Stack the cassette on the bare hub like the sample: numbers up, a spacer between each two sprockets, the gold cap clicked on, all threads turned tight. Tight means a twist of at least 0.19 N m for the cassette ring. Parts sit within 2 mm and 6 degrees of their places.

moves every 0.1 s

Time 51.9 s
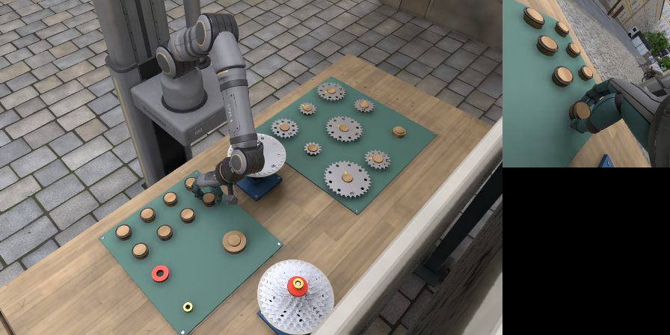C550 R474719405499600500407499536037t513515604i518564605m503565605e482628460

R500491500t501507499i500494499m500497500
R500488500t501508499
R500485500t501507499m500496499
R501480500t500504500i500497500m500497500
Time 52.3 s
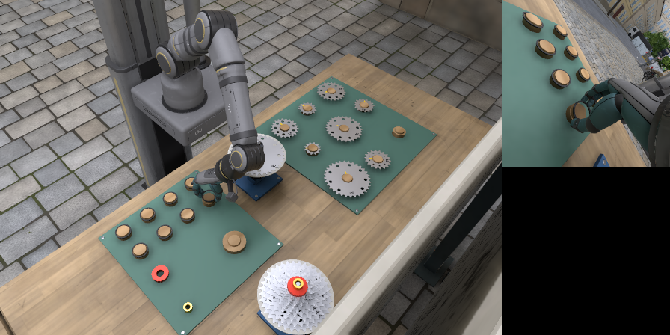C550 R474716405499600500407499536035t513515604i518563605m503564605e481626461

R502473501t500503500m500498500
R507462504t500502500i500498500m500499500
R513453508
R521446513t500502500i500499500
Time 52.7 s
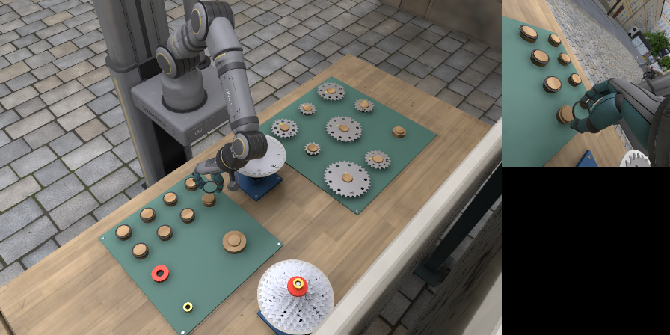C550 R476705406499600500407499536036t513514605i518563605m503564605e479622465

R529443518
R535445522
R541448525t500502500
R545454527
